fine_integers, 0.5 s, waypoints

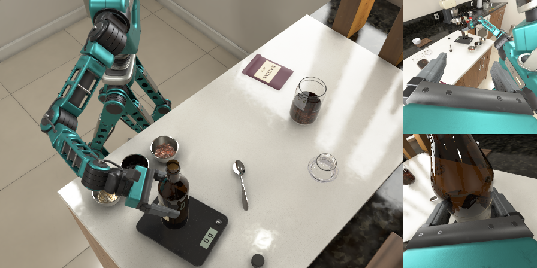R 289 -727 160, 93 -9 -35, -9 -100 0, 79. L 294 85 414, -9 -96 -28, -96 16 -24, 94. Camera 355 -1201 1109, -1 58 -81, 100 2 1
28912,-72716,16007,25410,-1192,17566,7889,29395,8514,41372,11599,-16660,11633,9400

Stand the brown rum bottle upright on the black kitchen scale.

29069,-72690,14283,25129,-1137,17872,6100,29358,8593,41380,11592,-16657,11641,9400
